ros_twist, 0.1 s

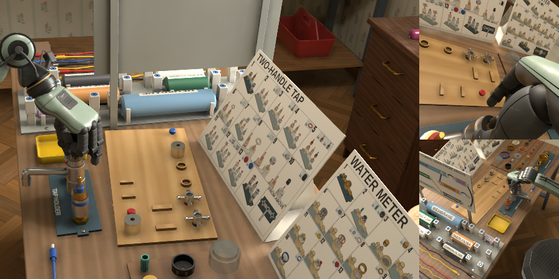R 467 148 134, 2 2 -100, 92 -40 1, 27, tips 20 26 148, 18 93 153, 8 52 90, -14 48 80. Base. Camera 620 -978 929, 10 83 -55, 99 -6 9

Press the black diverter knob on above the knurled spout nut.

twist: {linear: {x: 0.000, y: 0.000, z: 0.000}, angular: {x: 0.00, y: 0.00, z: 0.00}}
gripper: {position: 0.027}
thumb: {thumb_x: 0.000, thumb_y: 0.000, thumb_z: 0.000}
index: {index_x: 0.000, index_y: 0.000, index_z: 0.000}
middle: {middle_x: 0.000, middle_y: 0.000, middle_z: 0.000}
ring: {ring_x: 0.000, ring_y: 0.000, ring_z: 0.000}
cmd_vel: {linear: {x: 0.000, y: 0.000}, angular: {z: 0.00}}
